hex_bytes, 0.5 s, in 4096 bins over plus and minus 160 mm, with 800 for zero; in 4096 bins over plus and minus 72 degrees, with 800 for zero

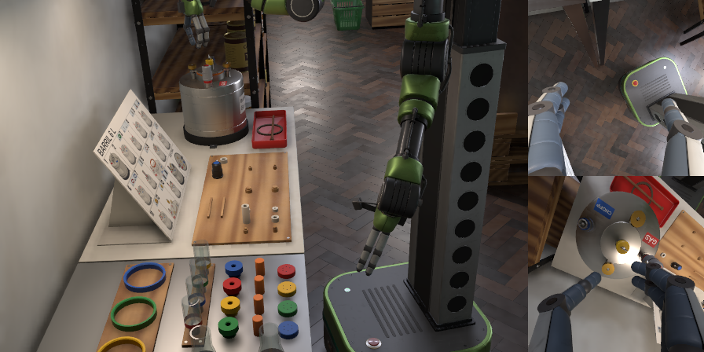R -252 545 1977, 5 100 -6, 57 -7 -82, 42, tips 0 -30 145, 12 29 146, -12 29 147. L 207 856 1218, -26 94 22, 36 -12 93, 126, tips 0 75 145, 12 -74 147, -12 -74 147. Base. Camera 868, -3 47 88, 100 6 0

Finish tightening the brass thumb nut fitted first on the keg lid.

762742B0F7FE81C6D6AA3800800800800800800800800800804802801800800800000800800800800800800800800800800800800
